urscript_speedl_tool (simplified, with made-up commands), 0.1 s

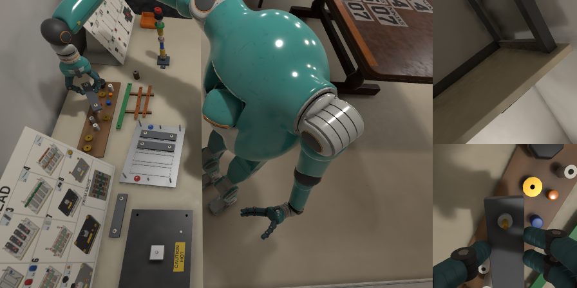R -412 672 587, -1 100 1, 84 0 54, 27, tips 0 -21 145, 12 23 146, -12 23 147. L 268 934 158, -92 -14 -36, 37 -58 -72, 126, tips 0 75 145, 12 -74 147, -12 -74 147. Base. Camera 1544, 10 86 49, 99 -12 0

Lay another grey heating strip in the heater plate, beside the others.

right: speedl(in_tool([-0.172, 0.052, -0.009, 0.03, -0.02, -0.68]), a=5)
right: rq_move(231)
right: set_thumb([0.000, 0.000, 0.000])
right: set_index([0.000, 0.000, 0.000])
right: set_middle([0.000, 0.000, 0.000])
left: speedl(in_tool([0.000, 0.000, 0.000, 0.00, 0.00, 0.00]), a=5)
left: rq_move(0)
left: set_thumb([0.000, 0.000, 0.000])
left: set_index([0.000, 0.000, 0.000])
left: set_middle([0.000, 0.000, 0.000])
set_base([0.000, 0.000, 0.00])
